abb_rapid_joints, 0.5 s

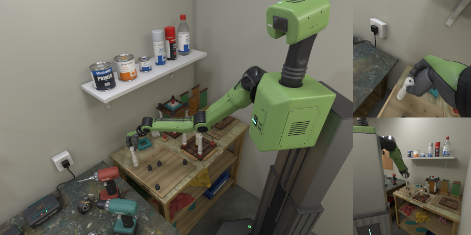R joints 32 19 57 -55 46, 654 -378 194, 15 14 -98, 68 -73 0, 17, tips 15 30 124, 24 64 126, 6 60 125, -10 38 59. Torso joints 881. Base. Camera 450 575 1067, -5 -81 -58, -99 10 -5
MoveAbsJ [31.9,19.1,57.3,-55.2,45.9], vmax, fine, tool0;
g_MoveTo 17.0;
Set_thumb [15.1,29.9,124.2];
Set_index [23.9,63.9,125.5];
Set_middle [6.0,59.8,125.1];
Set_ring [-9.9,37.8,58.8];
Set_torso [881.1];
Set_base [0.0,0.0,0.0];

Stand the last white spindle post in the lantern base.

MoveAbsJ [25.4,17.5,82.4,-71.9,44.9], vmax, fine, tool0;
g_MoveTo 2.2;
Set_thumb [16.0,44.1,120.2];
Set_index [22.9,55.8,123.0];
Set_middle [5.9,54.8,122.9];
Set_ring [-9.9,37.3,59.0];
